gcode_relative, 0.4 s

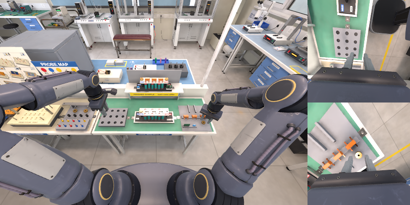R 439 -347 50, 2 -1 -100, -57 -82 0, 37. L 417 272 187, 0 0 -100, -100 0 0, 30. Base. Head 0 50. Camera 49 0 698, 64 0 -77, 0 -100 0

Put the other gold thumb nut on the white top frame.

T1 G91 G1 X0.4 Y0.4 Z-6.9 A-0.1 B-0.1 C0.5 S37.1
T2 G91 G1 X0.4 Y-0.1 Z-0.1
